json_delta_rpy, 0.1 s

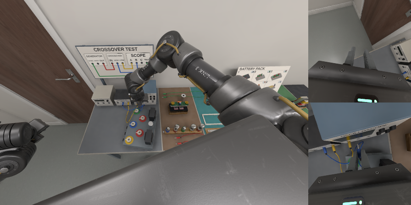R 576 -88 986, 34 -12 -93, -32 -95 0, 10. L 452 427 1149, 47 38 -79, 62 -79 -1, 26. Base. Camera 118 -25 1620, 54 -20 -82, -34 -94 0

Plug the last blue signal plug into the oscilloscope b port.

{"right": {"position": {"x": 0.8, "y": 0.0, "z": -0.8}, "rotation": {"roll": -0.2, "pitch": -0.2, "yaw": 0.3}, "grip": 0.00}}
